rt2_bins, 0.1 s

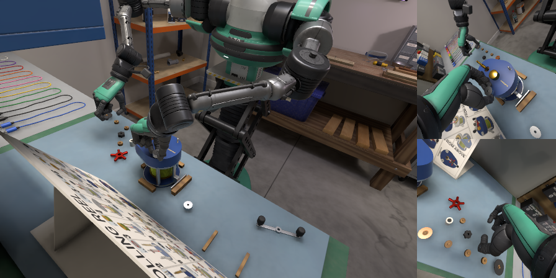R 492 -234 93, 1 0 -100, 100 -1 1, 19, tips 17 24 106, 17 71 107, 7 43 74, -10 40 66, -21 39 59. L 562 52 151, -1 -2 -100, 33 94 -3, 18, tips 15 -30 125, 24 -63 126, 7 -63 125, -10 -40 66, -21 -39 60. Base. Camera 857 358 525, -70 -38 -60, -56 82 12

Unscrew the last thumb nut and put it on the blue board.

0 128 128 128 128 128 128 206 128 128 128 128 128 128 128 128 128 128 128 128 128 128 128 128 128 128 128 128 160 250 128 125 127 128 130 128 127 130 127 128 129 126 129 128 127 128 128 128
